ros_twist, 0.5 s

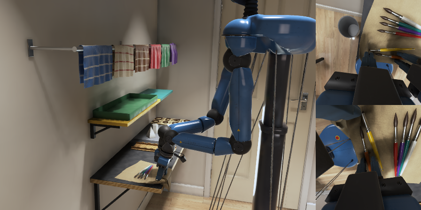R 419 58 776, 0 5 -100, 100 -2 0, 18. L 413 173 803, 26 0 -97, -2 -100 0, 2. Base. Camera 106 1441 1468, 24 -95 -22, -97 -25 2

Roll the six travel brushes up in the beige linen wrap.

right_twist: {linear: {x: 0.001, y: 0.000, z: 0.000}, angular: {x: 0.00, y: 0.00, z: 0.00}}
right_gripper: {position: 0.000}
left_twist: {linear: {x: 0.000, y: 0.000, z: 0.000}, angular: {x: 0.00, y: 0.00, z: 0.00}}
left_gripper: {position: 0.000}
cmd_vel: {linear: {x: 0.000, y: 0.000}, angular: {z: 0.000}}
